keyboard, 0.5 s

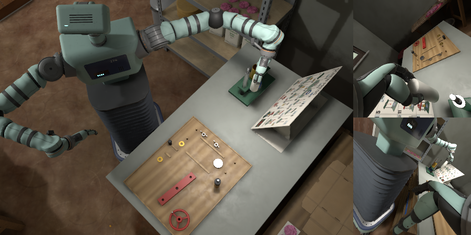R -502 1269 545, -8 96 26, 86 -7 51, 81, tips 13 -10 103, 18 89 104, 3 90 105. L 305 1173 786, -1 100 0, 30 1 95, 32, tips 13 -16 104, 18 -61 105, 3 -61 105. Base. Camera 1447, -5 89 45, 100 6 0

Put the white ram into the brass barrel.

L> d27 r17 w102 q9 x15
